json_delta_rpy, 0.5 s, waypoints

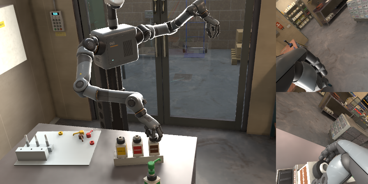R 681 -182 1024, -1 0 -100, 95 31 -1, 50, tips 17 13 124, 27 80 125, 6 79 125, -13 41 66. L 426 538 1379, 0 0 -100, -90 -44 0, 5, tips 17 -36 124, 24 -57 125, 6 -57 125, -13 -40 67. Base. Camera 1710 -928 1906, -76 49 -43, 57 82 -7

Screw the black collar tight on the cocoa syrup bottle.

{"right": {"position": {"x": 1.1, "y": -1.5, "z": 1.6}, "rotation": {"roll": 0.7, "pitch": -0.3, "yaw": 51.6}, "grip": 0.51, "thumb": {"thumb_x": 0.0, "thumb_y": 1.0, "thumb_z": 0.0}, "index": {"index_x": -0.4, "index_y": 0.6, "index_z": 0.0}, "middle": {"middle_x": 0.0, "middle_y": 0.1, "middle_z": 0.0}, "ring": {"ring_x": -0.2, "ring_y": 0.1, "ring_z": 0.4}}, "left": {"position": {"x": 0.2, "y": 0.0, "z": 0.0}, "rotation": {"roll": 0.1, "pitch": 0.1, "yaw": 0.0}, "thumb": {"thumb_x": 0.1, "thumb_y": 0.0, "thumb_z": 0.0}, "index": {"index_x": -0.1, "index_y": 0.5, "index_z": -0.1}, "middle": {"middle_x": 0.0, "middle_y": -0.4, "middle_z": 0.2}, "ring": {"ring_x": 0.0, "ring_y": -0.3, "ring_z": 0.3}}}
